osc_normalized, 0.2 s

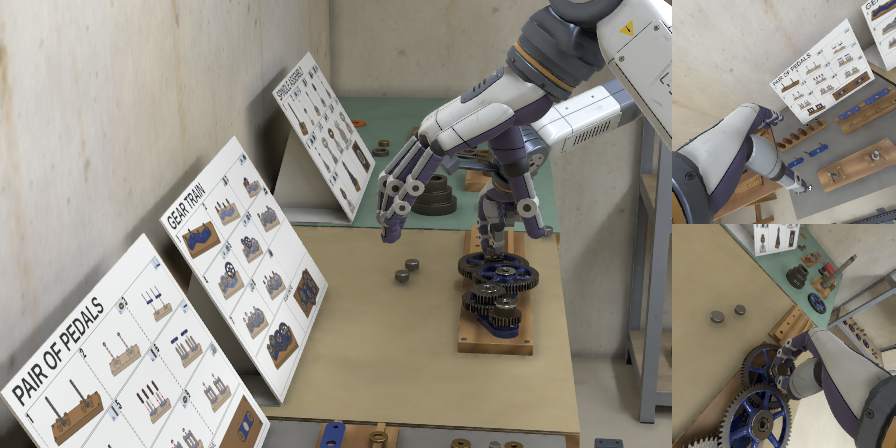R 410 -508 83, 0 0 -100, 17 -99 0, 14, tips 10 32 123, 26 58 124, 7 63 126, -10 43 56, -22 42 51. L 440 337 417, 0 0 -100, -100 0 0, 96, tips 15 12 123, 21 -106 124, 4 -106 125, -13 -107 122, -28 -104 102. Base. Camera 422 1222 727, 13 -93 -33, -99 -13 -2

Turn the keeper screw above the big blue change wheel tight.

[0.000, 0.000, 0.000, 0.000, 0.000, 0.000, 0.85, -0.093, -0.188, 0.075, 0.027, 0.093, 0.036, 0.004, 0.115, 0.056, 0.000, 0.000, 0.000, 0.000, 0.000, 0.000, 0.000, 0.000, 0.000, 0.000, 0.000, 0.000, -1.00, 0.000, 0.000, 0.000, 0.000, 0.000, 0.000, 0.000, 0.000, 0.000, 0.000, 0.000, 0.000, 0.000, 0.000, 0.000, 0.000, 0.000, 0.000]
